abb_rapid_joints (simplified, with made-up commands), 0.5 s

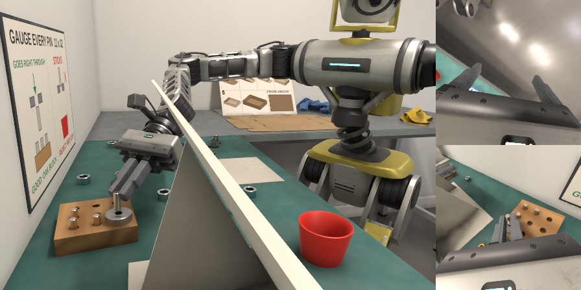R joints 83 36 -100 87 -149 32 66, 657 -110 879, 81 32 -50, 37 -93 0, 10. L joints 38 106 -31 112 105 -92 13, 303 463 960, 0 0 -100, 0 100 0, 110. Torso joints 331. Base. Camera 882 324 1096, -69 -67 -28, -70 71 3
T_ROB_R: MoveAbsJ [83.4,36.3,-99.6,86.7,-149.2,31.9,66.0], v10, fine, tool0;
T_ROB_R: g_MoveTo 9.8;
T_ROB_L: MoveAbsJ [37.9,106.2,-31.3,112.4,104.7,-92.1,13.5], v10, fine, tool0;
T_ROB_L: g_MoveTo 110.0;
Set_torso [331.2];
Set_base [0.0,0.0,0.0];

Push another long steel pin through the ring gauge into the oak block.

T_ROB_R: MoveAbsJ [81.9,36.1,-99.0,86.5,-151.1,31.9,66.8], v20, fine, tool0;
T_ROB_R: g_MoveTo 0.0;
T_ROB_L: MoveAbsJ [37.9,106.1,-31.3,112.4,104.7,-92.1,13.5], v10, fine, tool0;
Set_base [0.1,0.0,0.0];
